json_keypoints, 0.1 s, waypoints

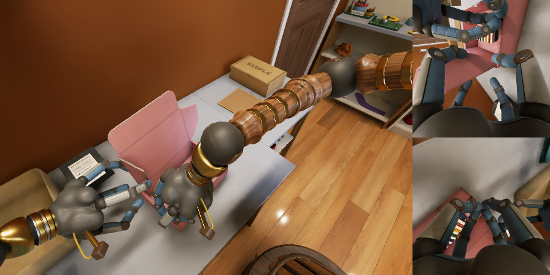R 572 180 99, 22 46 -86, 91 23 36, 6, tips 0 -11 176, 15 0 179, 0 15 179, -15 0 179. L 684 206 141, 5 -85 -53, -73 33 -60, 77, tips 0 46 179, 58 2 180, -2 -51 180, -46 0 178. Base. Camera 379 229 623, 44 -46 -77, -73 -68 -1
{"right": {"points": [545.0, 125.6, 202.5, 560.0, 177.5, 94.6, 583.9, 183.4, 104.0], "thumb": [0.0, -10.9, 175.9], "index": [15.0, 0.0, 179.4], "middle": [0.3, 15.1, 178.9], "ring": [-15.5, 0.0, 179.3]}, "left": {"points": [678.6, 307.8, 204.5, 649.0, 222.3, 112.0, 719.3, 189.8, 170.2], "thumb": [0.0, 45.9, 178.8], "index": [57.8, 2.3, 180.3], "middle": [-2.3, -50.7, 180.1], "ring": [-46.1, -0.2, 178.4]}, "base": [0.0, 0.0, 0.000]}

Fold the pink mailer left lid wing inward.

{"right": {"points": [544.3, 126.5, 187.7, 541.1, 172.5, 72.2, 600.7, 187.5, 95.1], "thumb": [0.0, -50.6, 189.8], "index": [14.6, -0.1, 179.2], "middle": [0.2, 15.1, 179.3], "ring": [-15.7, -0.1, 179.4]}, "left": {"points": [680.4, 314.5, 203.8, 656.0, 226.8, 115.3, 716.3, 199.2, 164.9], "thumb": [0.0, 46.0, 178.8], "index": [38.8, -0.7, 176.3], "middle": [0.7, -43.7, 178.1], "ring": [-46.4, 0.6, 178.5]}}
